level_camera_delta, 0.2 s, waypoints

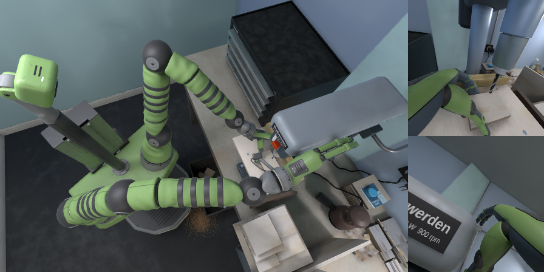R 352 592 196, 85 42 32, 39 -91 15, 118, tips 15 -28 141, 23 110 144, 6 110 144. L 272 941 300, 22 78 -59, -94 0 -35, 73, tips 15 5 144, 23 -83 144, 7 -83 144. Camera 2145, -1 92 39, 100 1 0

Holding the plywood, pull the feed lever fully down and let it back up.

R525511511500500499500i500500500 L501501503502500501485t500496501i500501500m499500500
